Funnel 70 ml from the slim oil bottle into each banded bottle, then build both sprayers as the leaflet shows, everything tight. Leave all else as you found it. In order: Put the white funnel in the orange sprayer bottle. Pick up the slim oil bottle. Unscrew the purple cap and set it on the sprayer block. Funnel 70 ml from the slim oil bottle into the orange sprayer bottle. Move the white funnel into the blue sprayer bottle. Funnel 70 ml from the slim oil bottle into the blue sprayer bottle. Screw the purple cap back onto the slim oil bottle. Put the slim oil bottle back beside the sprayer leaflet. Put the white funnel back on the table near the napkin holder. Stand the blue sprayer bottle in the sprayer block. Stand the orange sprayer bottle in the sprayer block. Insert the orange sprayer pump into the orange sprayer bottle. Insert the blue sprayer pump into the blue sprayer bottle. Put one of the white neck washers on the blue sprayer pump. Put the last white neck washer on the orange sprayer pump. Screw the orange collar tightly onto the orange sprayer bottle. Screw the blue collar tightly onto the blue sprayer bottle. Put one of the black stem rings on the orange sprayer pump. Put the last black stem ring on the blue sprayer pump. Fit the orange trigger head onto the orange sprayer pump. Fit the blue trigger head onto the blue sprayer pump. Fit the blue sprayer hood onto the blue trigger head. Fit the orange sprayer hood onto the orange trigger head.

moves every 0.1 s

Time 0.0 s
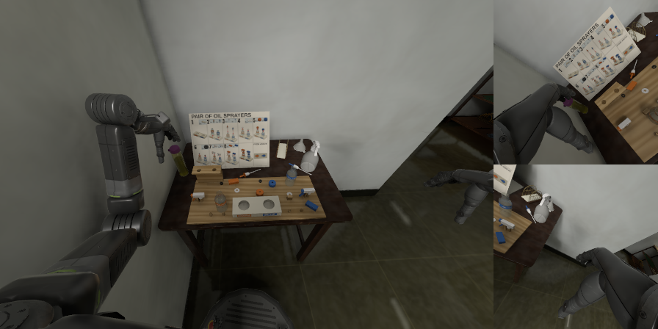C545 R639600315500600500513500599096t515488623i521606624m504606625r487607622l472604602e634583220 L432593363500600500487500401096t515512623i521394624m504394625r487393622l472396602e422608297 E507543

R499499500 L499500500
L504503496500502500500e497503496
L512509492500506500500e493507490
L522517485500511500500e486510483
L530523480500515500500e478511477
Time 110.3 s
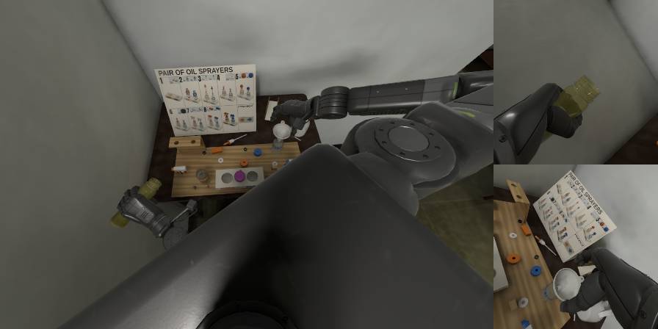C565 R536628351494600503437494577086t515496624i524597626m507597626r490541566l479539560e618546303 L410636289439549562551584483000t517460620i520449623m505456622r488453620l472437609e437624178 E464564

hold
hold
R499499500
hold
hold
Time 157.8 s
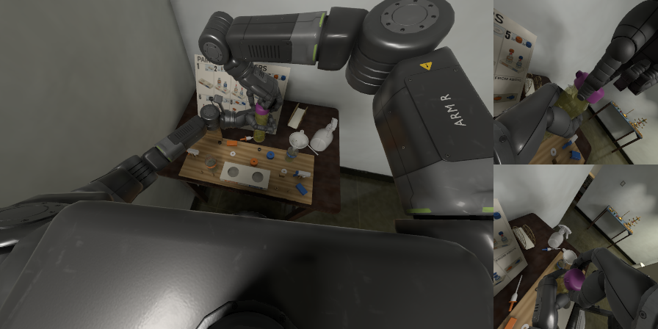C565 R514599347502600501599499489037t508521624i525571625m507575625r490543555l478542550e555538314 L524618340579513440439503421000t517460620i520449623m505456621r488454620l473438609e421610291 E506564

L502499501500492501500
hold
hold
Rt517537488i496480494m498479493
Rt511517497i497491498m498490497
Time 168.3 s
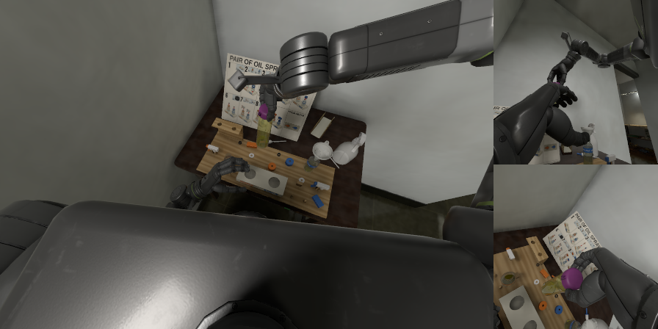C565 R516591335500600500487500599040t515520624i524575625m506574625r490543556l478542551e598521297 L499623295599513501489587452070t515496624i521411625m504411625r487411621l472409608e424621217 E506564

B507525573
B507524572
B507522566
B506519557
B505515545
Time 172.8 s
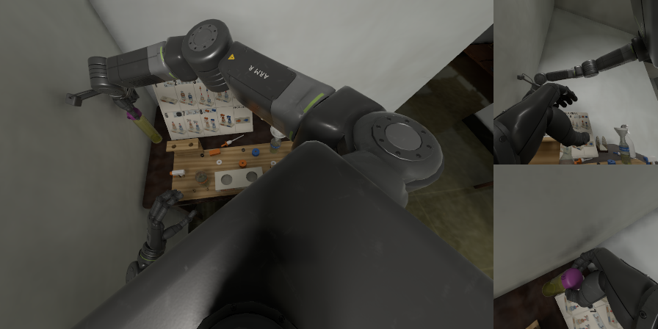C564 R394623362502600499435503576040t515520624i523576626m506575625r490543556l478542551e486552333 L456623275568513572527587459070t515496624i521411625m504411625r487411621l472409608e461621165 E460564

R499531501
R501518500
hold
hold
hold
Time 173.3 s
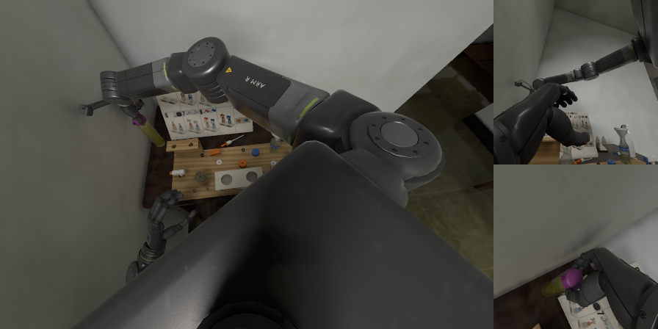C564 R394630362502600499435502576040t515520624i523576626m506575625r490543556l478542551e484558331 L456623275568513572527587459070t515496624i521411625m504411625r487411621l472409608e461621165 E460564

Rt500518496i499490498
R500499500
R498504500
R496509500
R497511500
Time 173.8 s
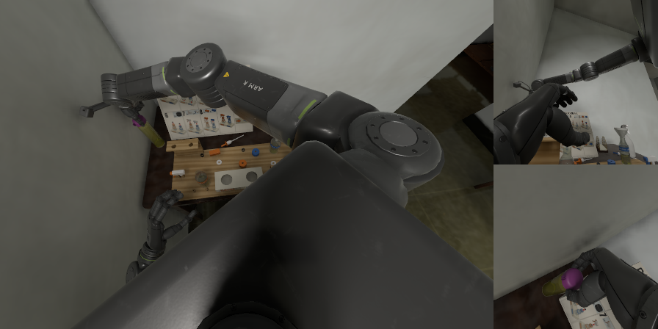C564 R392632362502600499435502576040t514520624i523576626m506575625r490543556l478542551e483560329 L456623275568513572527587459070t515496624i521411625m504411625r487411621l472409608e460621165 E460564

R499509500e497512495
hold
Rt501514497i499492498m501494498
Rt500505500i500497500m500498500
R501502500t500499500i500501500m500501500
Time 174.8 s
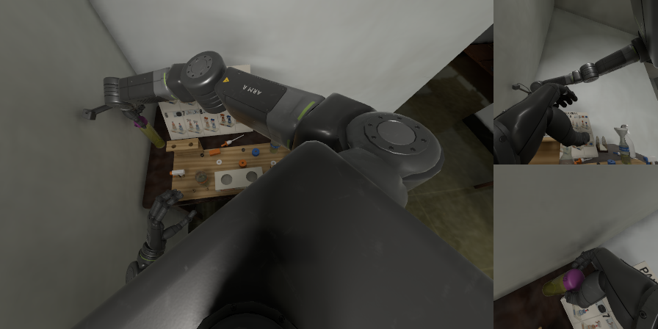C564 R392634362502600499435502576051t514514624i523581626m506580625r490543557l478541551e482563328 L456623275568513572527587459070t515496624i521411625m504411625r487411621l472409608e461621165 E460564

Ri500505500m500506500r500498506l501498505
Rr500499503l500499503
Rr500497504l501498505
Rr500498504
R501497501l501499503
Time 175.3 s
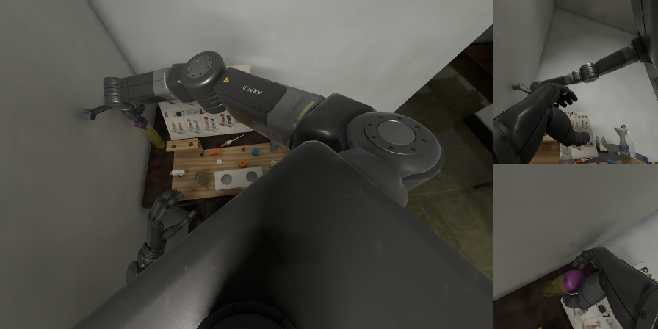C564 R392634362502600499435502576061t515509624i523585626m506585625r490539564l479539558e482563328 L456623275568513572527587459070t515496624i521411625m504411625r487411621l472409608e460621165 E460564

R501491501l500500502
R501483500r500501501e504496506
R500478500r500501501e505497506
R501479500e505498506
R501486501r500500501
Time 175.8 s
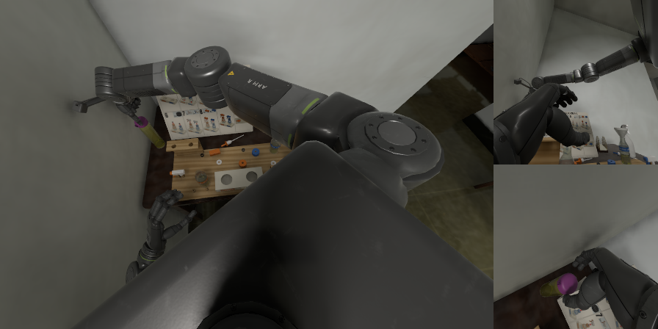C564 R392626362501600499435502576061t515509624i523585626m506585625r490540566l478539560e484561330 L456623275568513572527587459070t515496624i521411625m504411625r487411621l472409608e460621165 E460564

hold
hold
hold
R503489499
R507479497
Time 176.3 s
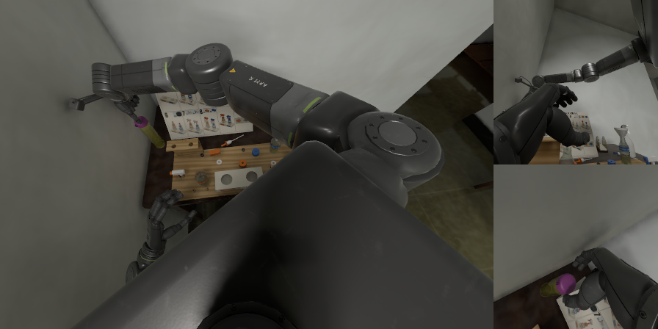C564 R392623362502600499435502576061t515509624i523585626m506585625r490540566l478539560e485561331 L456623275568513572527587459070t515496624i521411625m504411625r487411621l472409608e461621165 E460564

R520476491
R533483484500499501500
R544487480500498501500
R547487478500498501500
R541489480500498500500e536488521
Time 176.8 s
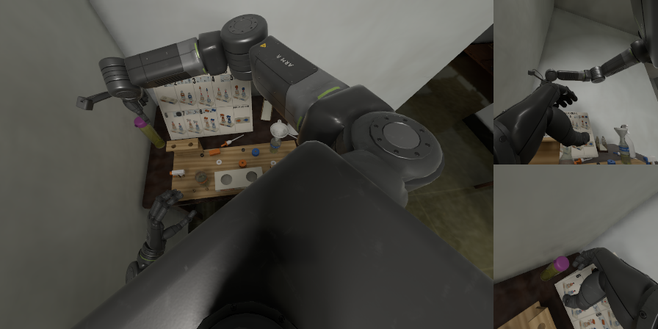C564 R409615354500600500434499575061t515509624i523585626m506585625r490540566l478539560e501554345 L456623274568513572527587459070t515496624i521411625m504411625r487411621l472409608e460621165 E460564

R532491483e527489514
R519495490
hold
R502500499
R500500500
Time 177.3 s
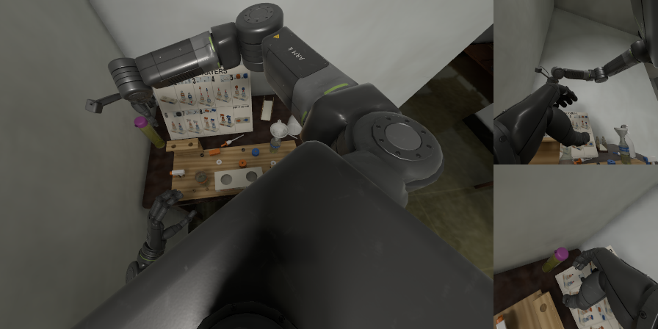C564 R416613350500600500433500574061t515509624i523585626m506585625r490540566l478539560e509552349 L456623275568513572527587459070t515496624i521411625m504411625r487411621l472409608e460621165 E460564

hold
hold
hold
hold
R499499500
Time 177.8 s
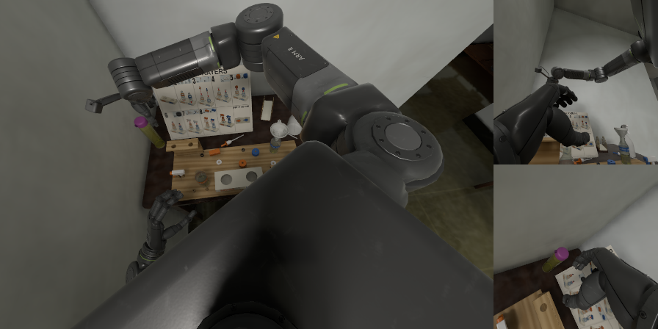C564 R416614350500600500433500574061t515509624i523585626m506585625r490540566l478539560e509552349 L456623275568513572527587459070t515496624i521411625m504411625r487411621l472409608e460621165 E460564

hold
hold
hold
hold
R501500498499499500500
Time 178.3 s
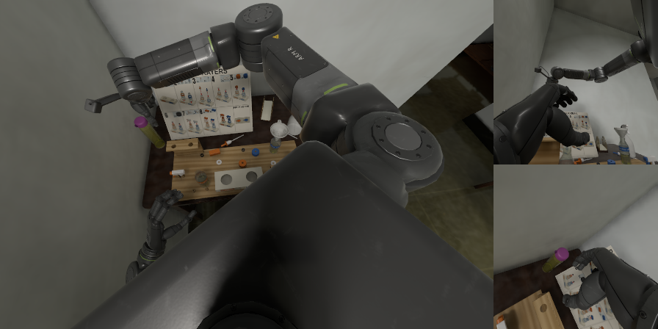C564 R415613350500600500433500574061t515509624i523585626m506585625r490540566l478539560e509552349 L456623275568513572527587459070t515496624i521411625m504411625r487411621l472409608e460621165 E460564

R502501495498498500500
R503503491496497500500e504510501
R504503487495497500500e506517501
R506504484493496501500e510521502
R508504482492494501500e513524502
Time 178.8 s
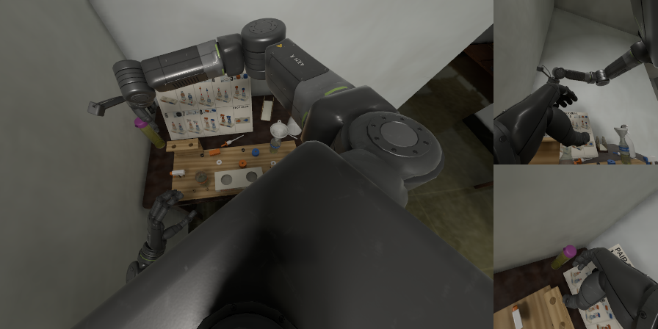C564 R417615344500600492429506570061t515509624i523585626m506585625r490540566l478539560e511557349 L456623275568513572527587459070t515496624i521411625m504411625r487411621l472409608e460621165 E460564

R510503482491493501500e514527501
R512500482490493501500e517530500
R514499484490492502500e520532499
R518498487490492503500e524535497
R521496491491492504500e527536495
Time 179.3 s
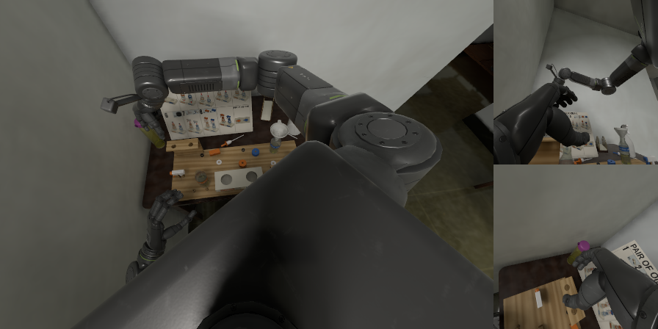C564 R424615336499597476420514559061t515509624i523585626m506585625r490540566l478539560e520572349 L456623275568513572527587459070t515496624i521411625m504411625r487411621l472409608e460621165 E460564

R525494497492493505500e530536493
R530494502494494505500e533535491
R534494507495494505500e536534489
R538494512497495505500e537531487
R543494516499495505500e540529485
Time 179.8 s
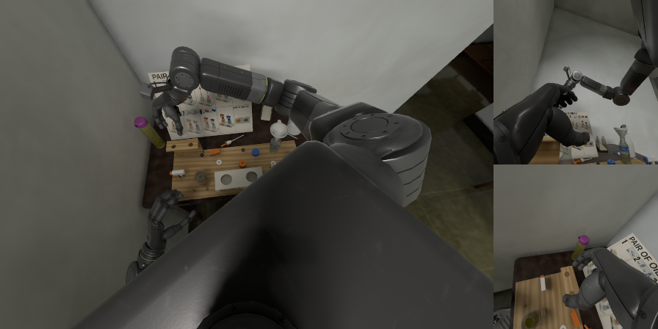C564 R440612338493594468414511549061t515509624i523585626m506585625r490540566l478539560e537589344 L456623275568513572527587459070t515496624i521411625m504411625r487411621l472409608e460621165 E460564

R546495519502496504500e541525484
R549496520504497503500e541521483
R551496520505497502500e540517482
R552496520507497501500e539513482
R551496519508497500500e538510482
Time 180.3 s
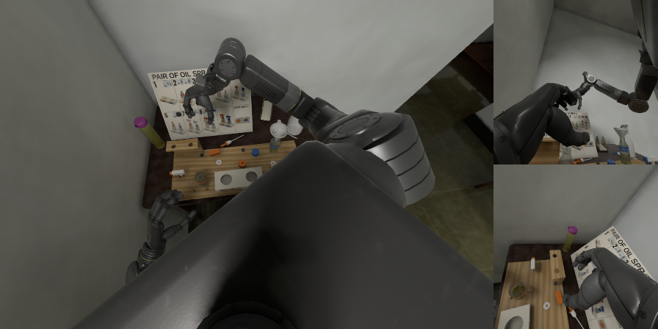C564 R464610348490596475411502545061t515509624i523585626m506585625r490540566l478539560e557599336 L456623275568513572527587459070t515496624i521411625m504411625r487411621l472409608e460621165 E460564

R550496517509498499500e536506483
R547495514509498497500e533503484
R544495512510498496500e529501485
R539494509509497496500e526499487
R535494507508497496500e523498489
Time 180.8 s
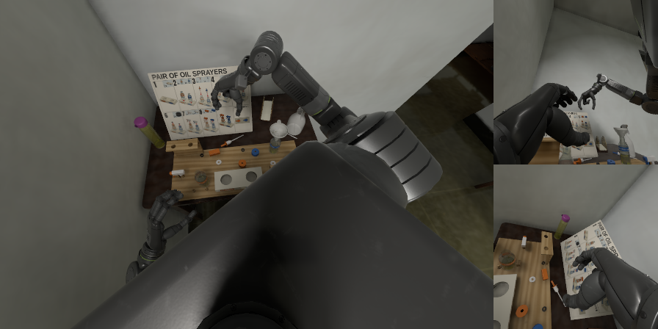C564 R487608355494599491409499541061t515509624i523585626m506585625r490540566l478539560e573600328 L456623275568513572527587459070t515496624i521411625m504411625r487411621l472409608e460621165 E460564

R529494506507497496500e519497491
R524496505506498496500e515497493
R518496504505499496500e512497495
R512497502504499497500e508497496
R506497501
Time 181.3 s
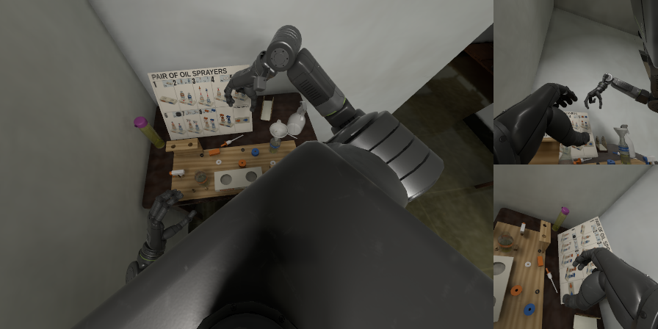C564 R497606357499600500408500539061t515509624i523585626m506585625r490540566l478539560e580599324 L456623275568514572526587459070t515496624i521411625m504411625r487411621l472409608e460621165 E460564

hold
hold
hold
hold
hold
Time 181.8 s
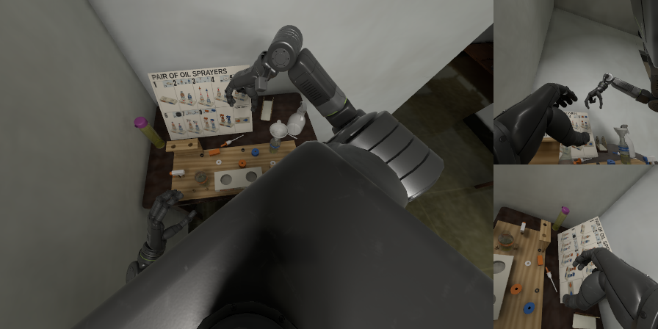C564 R498606357500600500408500539061t515509624i523585626m506585625r490540566l478539560e580599324 L456623275568513572527587459070t515496624i521411625m504411625r487411621l472409608e460621165 E460564

R497500501
hold
hold
hold
B500499498
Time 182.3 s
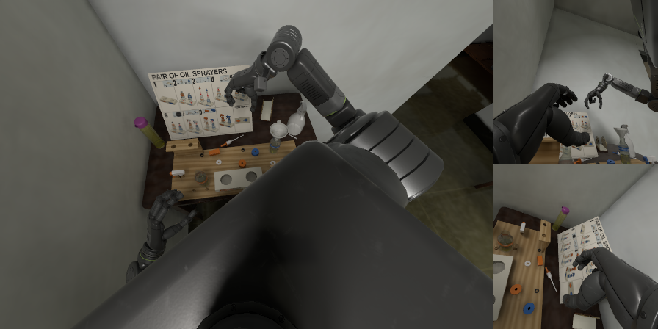C564 R497606357500600500408500539061t515509624i523585626m506585625r490540566l478539560e580599324 L456623275568513572527587459070t515496624i521411625m504411625r487411621l472409608e460621165 E460564

B497492489
B492480473
B486468456
B482459442
B480454436
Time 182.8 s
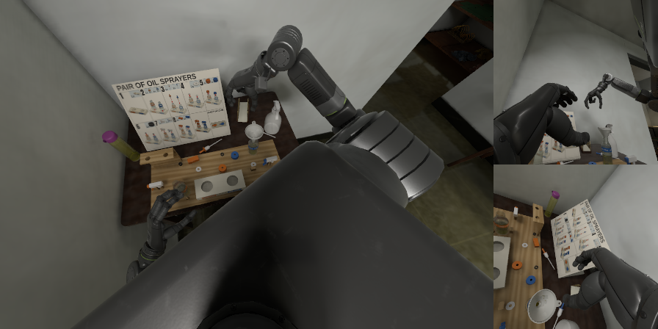C564 R498606358500600500408500539061t515509624i523585626m506585625r490540566l478539560e576599325 L457623275568513572527587459070t515496624i521411625m504411625r487411621l472409608e460621163 E460564

B480454436
B483459443
B487468454
B492480471
hold
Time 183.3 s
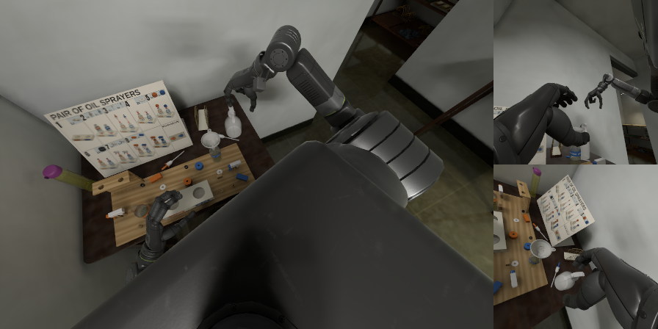C565 R496606357499600500408499539061t515509624i523585626m506585625r490540566l478539560e577599324 L455623274568514572526587459070t515496624i521411625m504411625r487411621l472409608e457621164 E460564

hold
hold
R499500501
hold
hold
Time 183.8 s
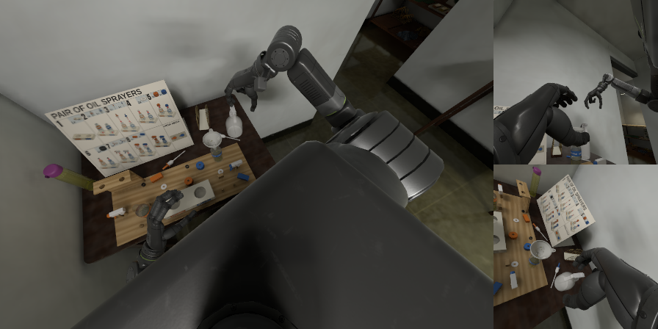C564 R497606357500600500408500539061t515509624i523585626m506585625r490540566l478539560e580599324 L456623275568513572527587459070t515496624i521411625m504411625r487411621l472409608e460621165 E460564

hold
hold
hold
R498501500e503497501 L498501500e507502503
R499506500e513491505 L499506500e525510513
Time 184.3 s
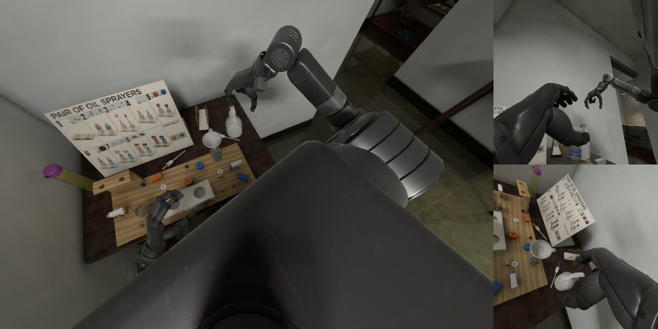C564 R497606357500600500408500539061t515509624i523585626m506585625r490540566l478539560e581598324 L456623275568513572527587459070t515496624i521411625m504411625r487411621l472409608e461621166 E460564

R499513500e520486508 L500513500e537518521
R500518500e522486510 L500518501e537521524
R499515501e519484509 L499515501e528518521
Re516480507 Le520510516
hold
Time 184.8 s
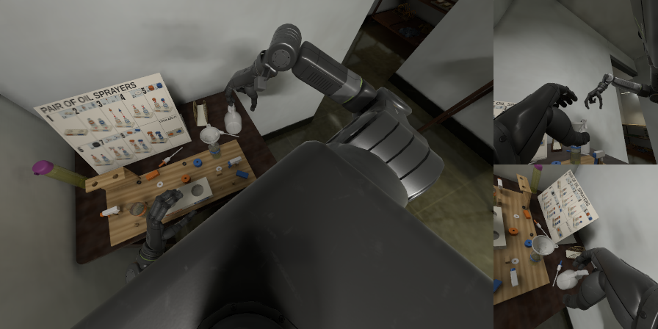C565 R497606357500600500408500539061t515509624i523585626m506585625r490540566l478539560e589584328 L456623274568513572527587459070t515496624i521411625m504411625r487411621l472409608e475623175 E460564

hold
hold
R499500500 L499500500
hold
E508500
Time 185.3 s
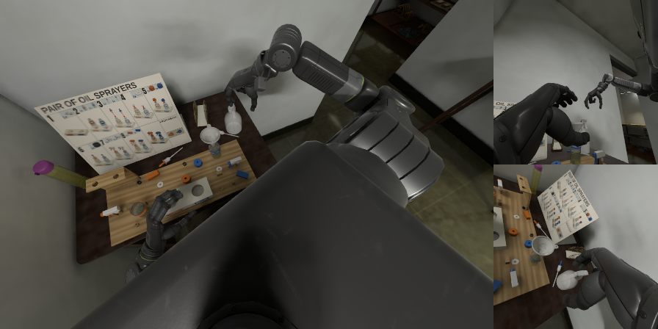C565 R498606357500600500408500539061t515509624i523585626m506585625r490540566l478539560e591583328 L456623274568513572526587459070t515496624i521411625m504411625r487411621l472409608e476623176 E460564

E531500
E564499
E597498
E618498
E623498
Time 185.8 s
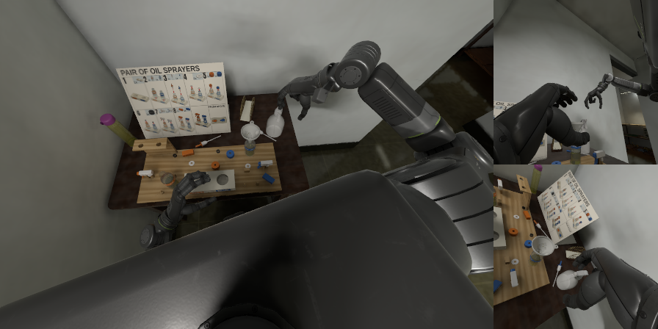C564 R547606348500600500431500572061t515509624i523585626m506585625r490540566l478539560e621583285 L476623288591513539508587451070t515496624i521411625m504411625r487411621l472409608e455623190 E484564

E610498
E581499
hold
hold
hold
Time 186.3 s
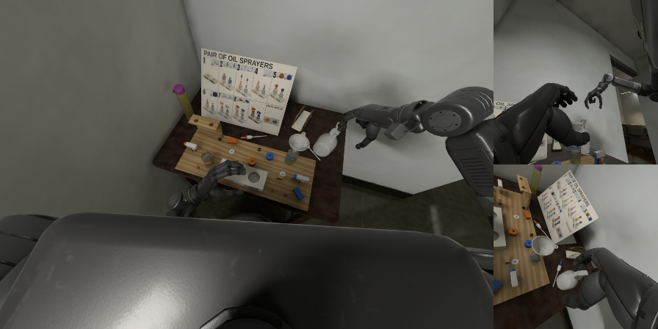C564 R583606326500600500459500591061t515509624i523585626m506585625r490540566l478539560e631583241 L496623294599513506491587452070t515496624i521411625m504411625r487411621l472409608e443623208 E503564

hold
hold
hold
hold
Li500499500
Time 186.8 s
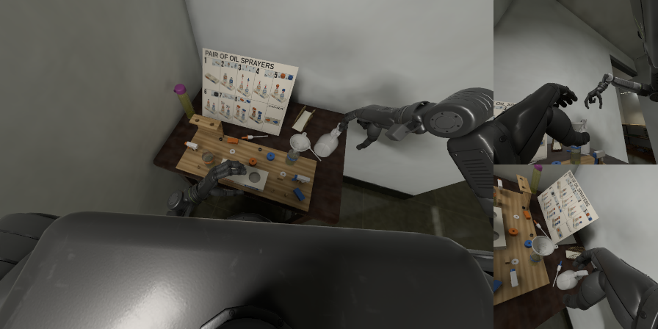C564 R583606325500600500460500592061t515509624i523585626m506585625r490540566l478539560e631583241 L496623294599513505491587452070t515496624i521411625m504411625r487411621l472409608e443623209 E504564

Lt500503501i501495501m500498501r500505500l500501500
Lt500509501i502490501m501492501r501527492l502516503
Lt500513499i502489500m502487500r502546469l506543492
Lt500512498i502489498m502486499r502541451l507551467
Lr502521459l503532453
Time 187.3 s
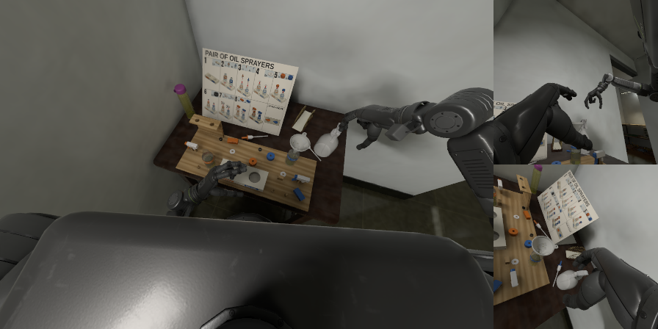C564 R583606325500600500460500592061t515509624i523585626m506585625r490540566l478539560e631583241 L496623294599513505491587452096t515510624i523396625m506396625r489459582l479460589e443623209 E504564

Ll501509462
Ll500499484
Lr500499495l501499493
R502503501499503504500 L504499505500500504500t500496501i500504501m500505500
R508510501498508512500 L514497512499500511500e479502509
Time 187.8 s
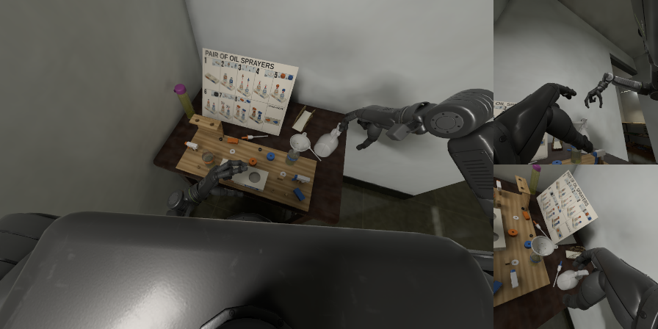C564 R584607325496600500462499593061t515509624i523585626m506585625r490540566l478539560e631583240 L498623295598517505488587452096t515510624i524397625m506396625r490460567l479461560e443623209 E504564

R514517501496513520500 L527495521498501520500t500496501i500505501m500505500r500500499e458505522
R518522500495516525500 L537494528497501529500t500495501m500502500e447507541
R519524500495517526500 L540492531498501532500t501484503i500507502m500507501r500500498l500500499
R519523500496517525500 L539491531499500531500t500498500i500501500m500502500r500500499l500500501
R517522500496516523500 L538492530499500529500t500489501i500505501m500507500r500500498l500500499
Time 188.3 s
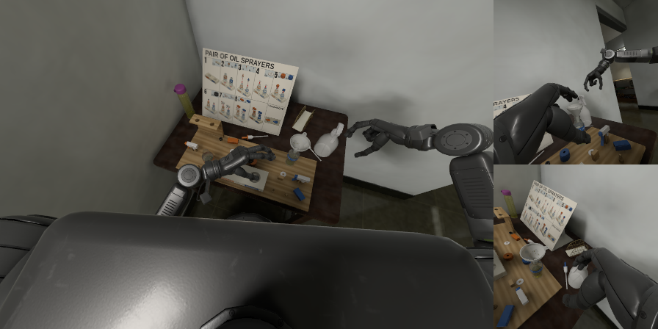C564 R591617325456590499490496599061t515509624i523585626m506585625r490540566l478539560e625594228 L515622307580560501449570450082t515500626i524403626m506403625r490460565l479461559e425627230 E504564

R516521499496515521500 L539492531499499529500t500506499i500497499m500498500r500500501l500500501e519508570
R515520499496514521500 L542492533498499531500t500505499i500498499m500498500e531502582
R510514500497510514500 L544493535498499533500i500498499e536491596
L546494536498500534500e540475605
R499500501499501501500 L547494536498500535500e545457606
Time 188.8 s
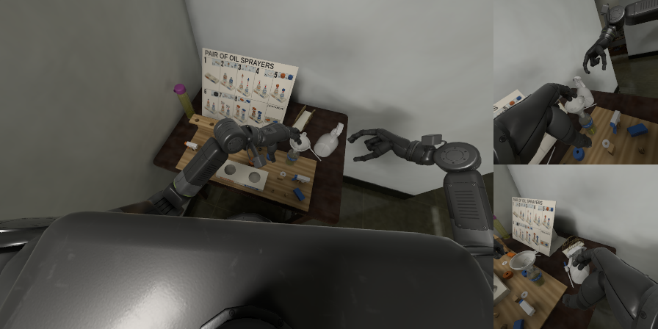C564 R596624324436577504507500600061t515509624i523585626m506585625r490540566l478539560e618601222 L536621323538593498420532449087t515504625i524402626m506402625r490460566l479461560e438625272 E504564

L546494535498500535500e553443596
R499499500500500500500 L541494531499500531500e553439575
L534495525499500525500e547442555
L520496515500500515500e530459531
L508497506500500507500e514480513
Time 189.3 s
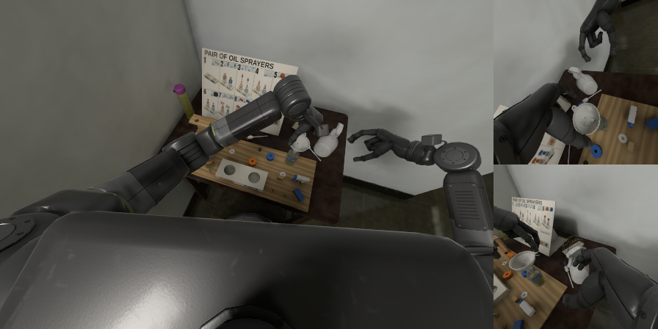C564 R595624324436577504507500600061t515509624i523585626m506585625r490540566l478539560e617601222 L550619335496600496415495448088t515504625i524402626m506402625r490460566l479461560e459599305 E504564

hold
hold
hold
hold
hold
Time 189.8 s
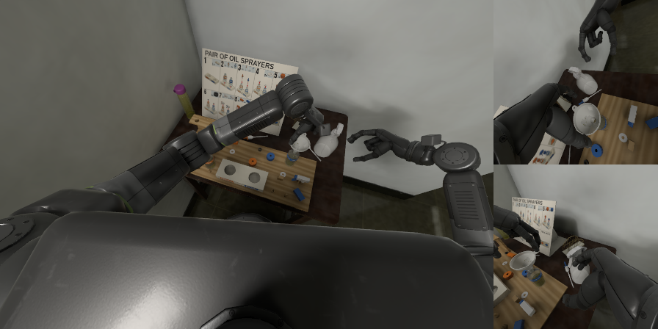C564 R595624324436577504507500600061t515509624i523585626m506585625r490540566l478539560e618601222 L550619335496600496415494448088t515504625i524402626m506402625r490460566l479461560e460597306 E504564

R500499499
hold
hold
hold
L499511499e497500502
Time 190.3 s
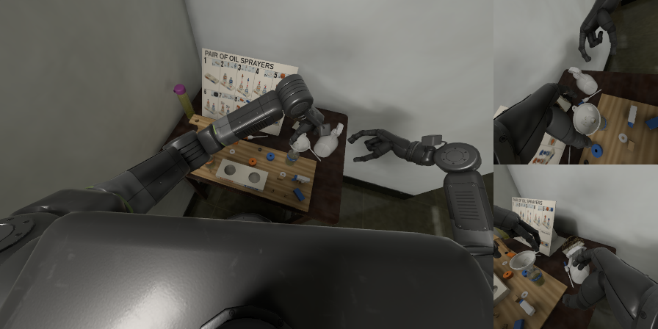C564 R595624324436577504507500600061t515509624i523585626m506585625r490540566l478539560e618601222 L550619335496600496415495448088t515505625i524402626m506402625r490460566l479461560e460598306 E504564

L499522499501500501500e493499503
L498526499e491496505
L498519500e492494505
L498511500e495496504
L499504499
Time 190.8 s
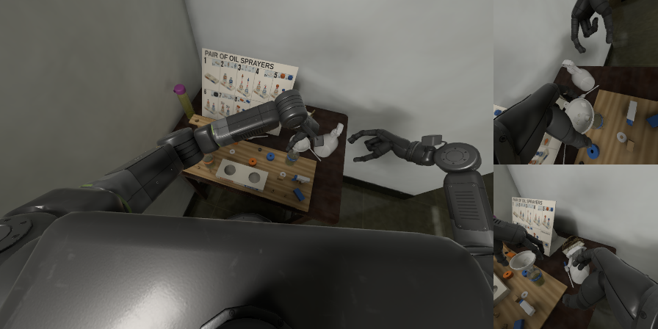C564 R595624324436577504507500600061t515509624i523585626m506585625r490540566l478539560e618601222 L550629335495600497415494448088t515505625i524402626m506402625r490460566l479461560e456596308 E504564

hold
hold
Lt500498500i500502500m500503500
L499499500t500492500i500508500m500508500
Lt500496500i500501500m500501500
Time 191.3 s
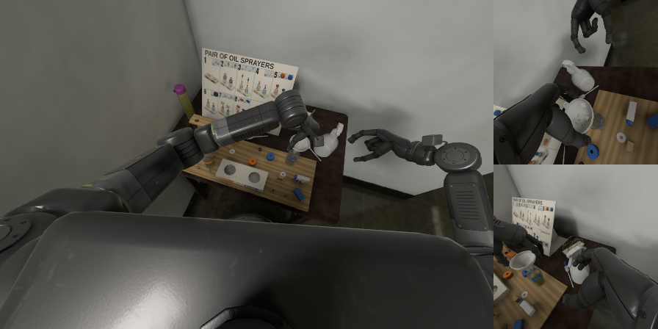C564 R595624324436577504507500600061t515509624i523585626m506585625r490540566l478539560e618601222 L550629334495600497415494448078t515500625i524407626m506407625r490460566l479461560e456596308 E504564

Lt500490501i500504501m500505500r500500498l500500499
Lt500500499i500501500m500502500r500500499l501500500
Lt500498500m500505500r500500501
Lt500499499i500501499m500504500r500500501
Lt500497500i500503500
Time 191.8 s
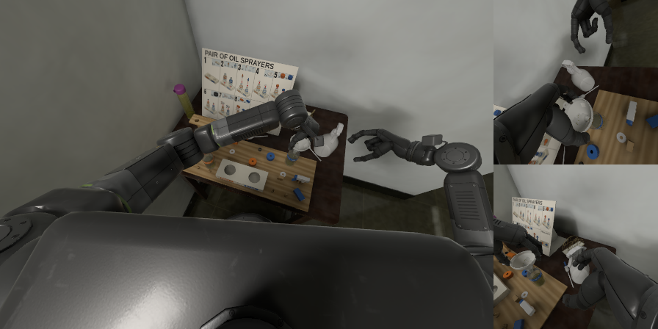C564 R595624324436577504507500600061t515509624i523585626m506585625r490540566l478539560e618601222 L550629335495600497415494448071t515496624i523409625m506411625r490460566l479461560e456596308 E504564

Li500504500m500502500
Lt500490500i500504500m500505499r500500499l500500499
Lt501476498i499510500m500512498r500500497l500500497
Lt502468496i499514500m500516498
Lt501477498i499511500m500512499r500500497l501500497
